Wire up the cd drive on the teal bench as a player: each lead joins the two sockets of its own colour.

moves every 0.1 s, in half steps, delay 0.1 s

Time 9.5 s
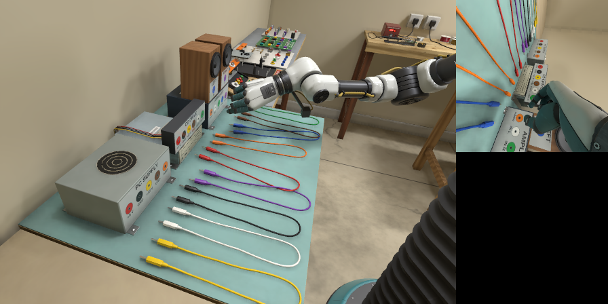C536 R509597430429556542445493417008t515530624i516563625m506544574r490540566l479539559e635574438

R487506477
hold
hold
hold
hold
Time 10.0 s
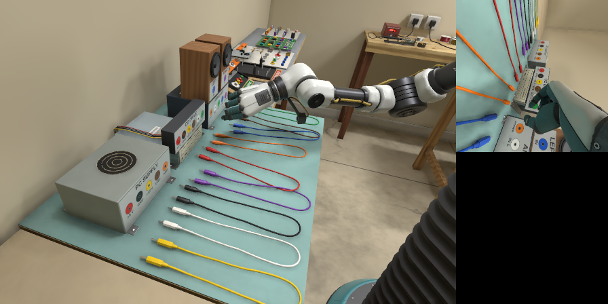C536 R506599426429556542445493417008t515530624i516563625m506544574r490540566l479539559e631579430

hold
B496496496
B490488490
B483480483
B478475478
B475473476
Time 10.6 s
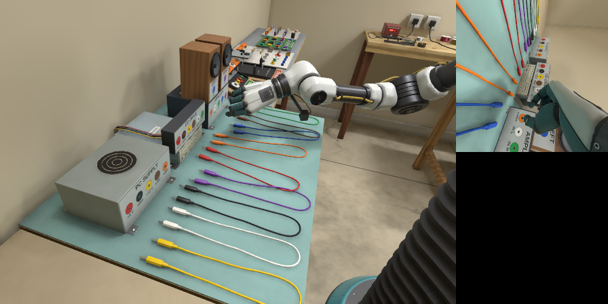C536 R510599434430556544443494418008t515530624i516563625m506544574r490540566l479539559e637579437

B477474477
B481479481
B488486487
hold
hold
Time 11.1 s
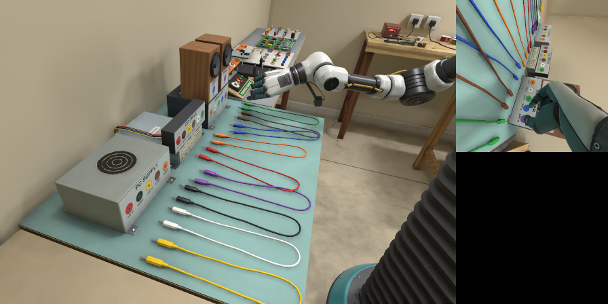C536 R527599461433556549437493422008t515530624i516563625m506544574r490540566l479539559e652579452

hold
hold
hold
hold
hold
